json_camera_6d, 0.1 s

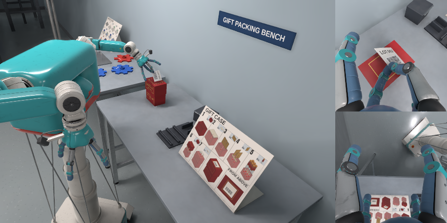R -255 141 723, -4 83 56, 20 -55 81, 126, tips 0 -73 123, 72 0 123, 0 72 123, -72 0 123. L -101 -270 1623, 67 67 31, 41 1 -91, 0, tips 0 2 121, 75 0 122, 0 -4 122, -76 0 122. Base. Camera 916, 4 -83 -56
{"right": {"position": [-0.255, 0.141, 0.723], "rotation": [-0.980, -0.145, 0.140, 0.197, -0.546, 0.815], "gripper": 0.126, "thumb": [0.000, -0.073, 0.123], "index": [0.072, 0.000, 0.123], "middle": [0.000, 0.072, 0.123], "ring": [-0.072, 0.000, 0.123]}, "left": {"position": [-0.101, -0.270, 1.623], "rotation": [0.617, -0.739, 0.270, 0.409, 0.008, -0.913], "gripper": 0.000, "thumb": [0.000, 0.002, 0.121], "index": [0.075, 0.000, 0.122], "middle": [0.000, -0.004, 0.122], "ring": [-0.076, 0.000, 0.122]}, "base": [0.000, 0.000, 0.000]}

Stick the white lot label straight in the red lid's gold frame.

{"right": {"position": [-0.255, 0.141, 0.723], "rotation": [-0.979, -0.146, 0.139, 0.197, -0.545, 0.815], "gripper": 0.126, "thumb": [0.000, -0.073, 0.123], "index": [0.072, 0.000, 0.123], "middle": [0.000, 0.072, 0.123], "ring": [-0.072, 0.000, 0.123]}, "left": {"position": [-0.101, -0.270, 1.623], "rotation": [0.621, -0.736, 0.271, 0.412, 0.013, -0.911], "gripper": 0.000, "thumb": [0.000, -0.025, 0.096], "index": [0.076, 0.000, 0.122], "middle": [0.000, 0.034, 0.076], "ring": [-0.076, 0.000, 0.122]}, "base": [0.000, 0.000, 0.000]}
